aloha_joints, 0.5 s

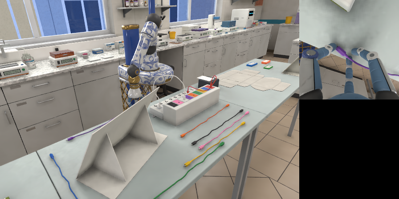R joints 30 48 -30 109 41 33 4, 321 -355 17, 0 -1 -100, -1 -100 1, 34, tips 0 -44 147, 13 7 146, -13 8 147. Torso joints 582. Base. Camera 1217 -991 593, -69 58 -42, 66 75 -4
[0.520, 0.846, -0.518, 1.903, 0.722, 0.579, 0.063, 0.24, 0.000, -0.044, 0.147, 0.013, 0.007, 0.146, -0.013, 0.008, 0.147, 0.582, 0.000, 0.000, 0.000]

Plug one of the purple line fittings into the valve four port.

[0.521, 0.846, -0.516, 1.905, 0.725, 0.571, 0.061, 0.21, 0.000, -0.040, 0.147, 0.013, 0.007, 0.146, -0.013, 0.008, 0.147, 0.582, 0.000, 0.000, 0.000]
